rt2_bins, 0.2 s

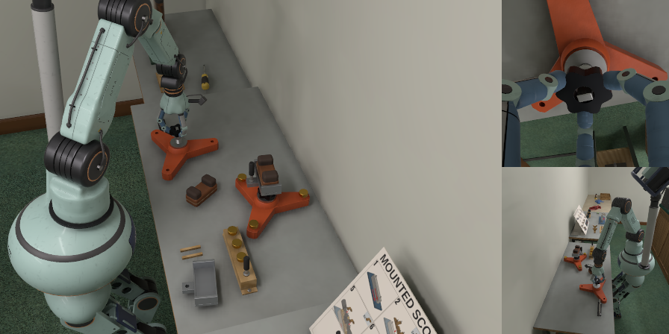R 273 349 116, 0 1 -100, -70 -72 0, 39, tips 0 -28 145, 23 13 145, -25 14 146. Base. Camera 97 -1091 1237, 21 71 -67, 96 -28 1

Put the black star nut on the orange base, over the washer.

0 128 128 124 128 128 128 212 128 128 128 128 128 128 128 128 128 128 128 128
